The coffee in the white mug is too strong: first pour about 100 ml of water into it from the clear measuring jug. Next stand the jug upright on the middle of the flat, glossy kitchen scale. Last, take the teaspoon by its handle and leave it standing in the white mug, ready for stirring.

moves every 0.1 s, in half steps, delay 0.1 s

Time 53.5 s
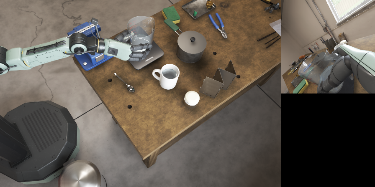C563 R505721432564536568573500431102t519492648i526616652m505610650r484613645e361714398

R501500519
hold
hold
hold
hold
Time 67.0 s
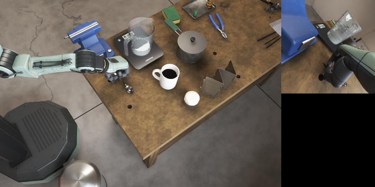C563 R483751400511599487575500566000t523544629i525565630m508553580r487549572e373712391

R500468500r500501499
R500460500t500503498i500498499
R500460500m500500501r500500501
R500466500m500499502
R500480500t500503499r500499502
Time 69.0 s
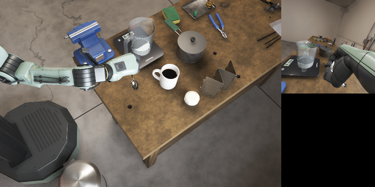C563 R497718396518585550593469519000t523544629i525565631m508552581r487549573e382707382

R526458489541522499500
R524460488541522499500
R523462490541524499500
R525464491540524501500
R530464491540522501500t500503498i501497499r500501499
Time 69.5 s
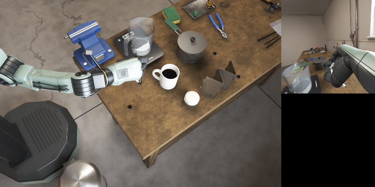C563 R506704394533557576594470482000t523544629i525565631m508552581r487549573e381708380

R534470491541522499500t500504498m500501499r500501498
R538476488541524499500m500501498
R542484488538524500500i500497498
R548488489538522500500
R557496487540522501500
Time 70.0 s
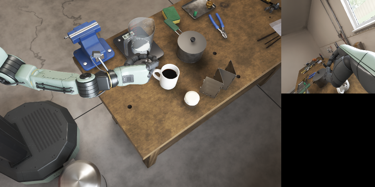C563 R518697391550525583587483453000t523544629i525565631m508553579r487550571e383707381

R561502487538524500500
R561504487536522501500
R557506487534520500500
R548506489527518500500
R539506493522516500500
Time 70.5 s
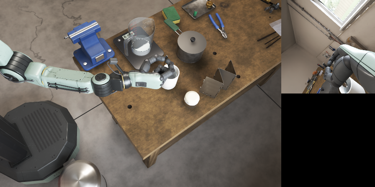C563 R533696387563499577577501437000t522544629i525565631m508553579r487550571e389704382

R529504497515512501500
R520502497509508500500
R510500498504504500500i501496498r500500499
Rt500502499i501497499
Rm500500501r500500501
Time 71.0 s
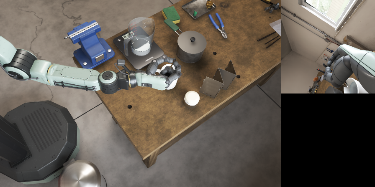C563 R539696386569491572572508432000t523544629i525565631m508553579r487550570e394702383

Ri500498499m500499502
Rr500499502
hold
R500510500
R500528500
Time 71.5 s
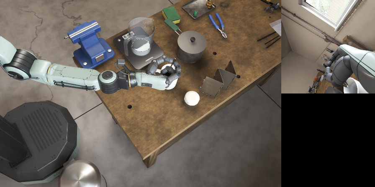C563 R539697386569491572572508431000t522544629i525565631m508552581r487549572e394702383

R499544502
R501558503
R502566501
R500564500
R500556500
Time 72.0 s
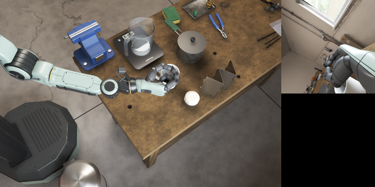C563 R539713386569491572572508432000t522544629i525565631m508552581r487549572e396700383

R500546500t500503498i501497498
R500534500i501496498m500501499r500501499
R500526500t500504498m500501498r500501498
R500516500
R500506500t500502499i500498498
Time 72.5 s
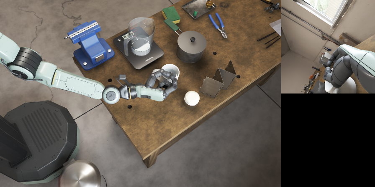C563 R539722386569491572572508431000t522544629i525565631m508553579r487550570e399698382

Rm500500501r500500501
Rm500500502r500499502
hold
Rt500501500i500499500r500500501
Rt499500500i500500501m500500499r500501498
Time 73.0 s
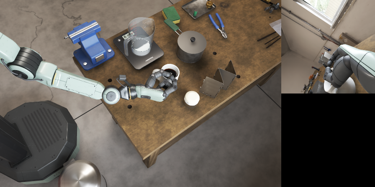C563 R539722386569492572572508431000t522544629i525565630m508553581r487549572e400698382

Rt500499500i500501500r500501498
hold
Rt501498500i500502500m500500499
Rt500496500i499506500m500500503r500499504
Rt500493500i499509500m500499506r500499506
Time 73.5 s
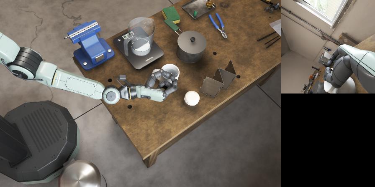C563 R539722386569492572572508431000t522542629i525567631m508553580r487550571e400698382

Rt500491500i499511499m500500507r500499506
Rt500492500i499509500m500500503r500499505
Rm500500504r500499504
Rt500499500
hold
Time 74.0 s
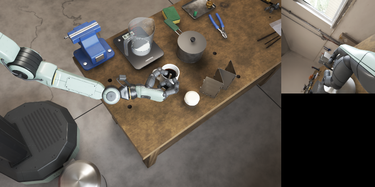C563 R539722386569492572572508431015t522532629i523579630m508552588r487548579e400698382

R493500492
R481498476
R468486463
R458466455
R453452455
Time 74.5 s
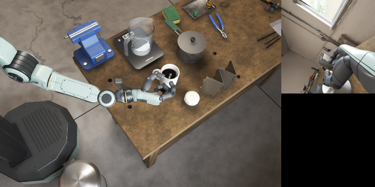C563 R533719379569492572572509431014t522533629i523580631m508552589r487548580e392703381

R454448458
R461452466
R474464475
R485476485
R494490495
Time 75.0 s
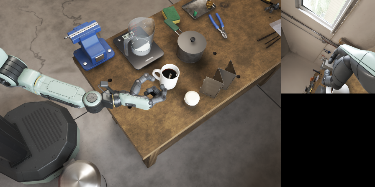C563 R524708370569492572572509431014t522533629i523580631m508552589r487548580e383707380

hold
hold
hold
hold
hold
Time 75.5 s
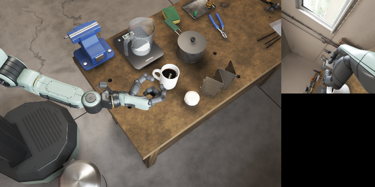C563 R524707370569492572572508431014t522533629i523580631m508552589r487548580e382707379

hold
hold
hold
hold
hold
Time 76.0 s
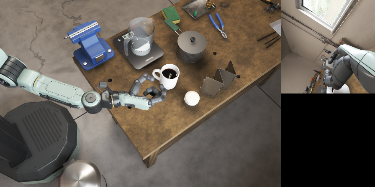C563 R524707370569492572572508431014t522533629i523580631m508552589r487548580e382707379

hold
hold
hold
hold
hold
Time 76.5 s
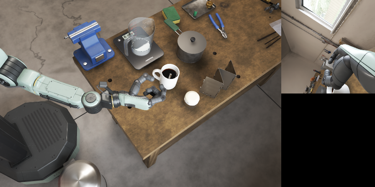C563 R524707370569492572572508431014t522533629i523580631m508552589r487548580e382707379

done
